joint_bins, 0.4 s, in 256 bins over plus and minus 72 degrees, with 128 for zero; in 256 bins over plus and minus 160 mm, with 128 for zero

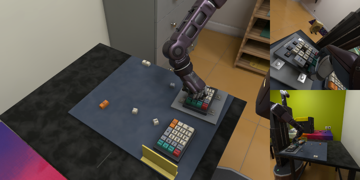R joints 75 42 -123 103 100 -66 -124, 297 -178 73, 6 0 -100, -100 3 -6, 19, tips 14 20 91, 13 65 97, 5 36 62, -8 34 55, -18 33 50. Torso joints 655. Base. Camera 151 353 665, 43 -54 -72, -82 -56 -6

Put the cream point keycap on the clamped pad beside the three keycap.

120 117 143 97 153 133 141 52 128 128 128 129 125 125 128 128 128 128 128 128 128 128 128 128 128 128 128
